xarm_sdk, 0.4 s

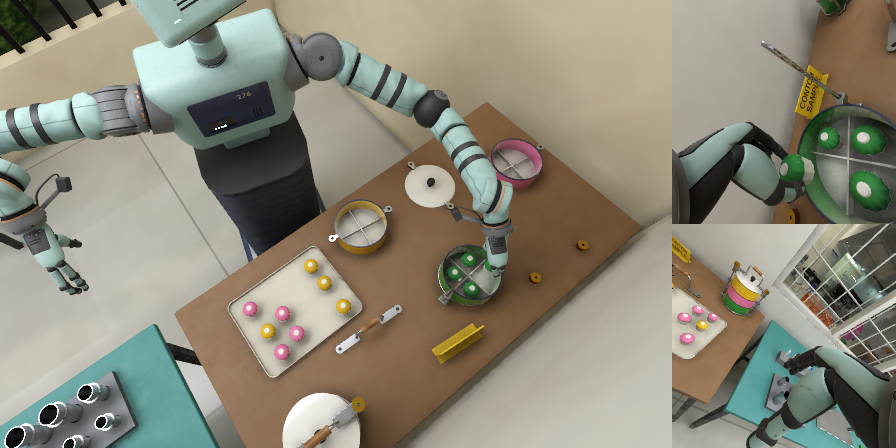R 367 -389 334, 0 0 -100, 100 0 0, 81, tips 13 -10 103, 18 89 104, 3 90 105. L 633 457 120, 7 24 -97, -96 27 0, 19, tips 13 -17 104, 12 -60 105, 5 -37 56. Base. Camera 794 34 1020, -41 11 -90, 36 93 -6
right.set_servo_cartesian([366.8, -389.0, 333.6, 179.9, 0.0, 90.1])
right.set_gripper_position(850)
right.move_thumb(12.6, -10.3, 103.3)
right.move_index(17.8, 89.0, 104.3)
right.move_middle(3.4, 89.6, 105.3)
left.set_servo_cartesian([633.0, 456.7, 119.6, -179.9, 14.3, -105.7])
left.set_gripper_position(204)
left.move_thumb(12.7, -17.0, 103.9)
left.move_index(12.3, -60.4, 105.0)
left.move_middle(5.4, -37.4, 56.0)
base.move(0.0, 0.0, 0.0)

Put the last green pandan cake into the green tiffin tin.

right.set_servo_cartesian([366.6, -389.1, 333.6, 180.0, -0.1, 90.1])
left.set_servo_cartesian([636.8, 460.4, 62.8, -179.9, 14.9, -105.7])
left.set_gripper_position(51)
left.move_thumb(12.8, -21.3, 103.3)
left.move_index(12.8, -56.3, 104.4)
left.move_middle(5.4, -37.4, 55.9)
base.move(-0.1, 0.1, 0.0)
